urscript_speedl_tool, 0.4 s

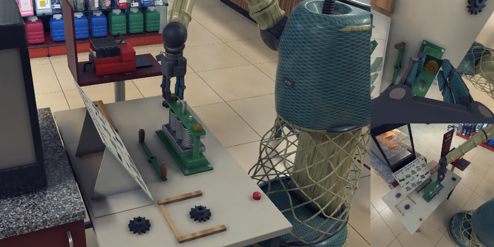R -15 790 1528, 0 100 1, 87 -1 49, 39. Base. Camera 969, 2 51 86, 100 -4 0

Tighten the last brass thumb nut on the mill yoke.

speedl(in_tool([0.001, 0.000, -0.002, -0.01, -0.01, -2.09]), a=5)
rq_move(166)
set_base([0.000, 0.000, 0.000])
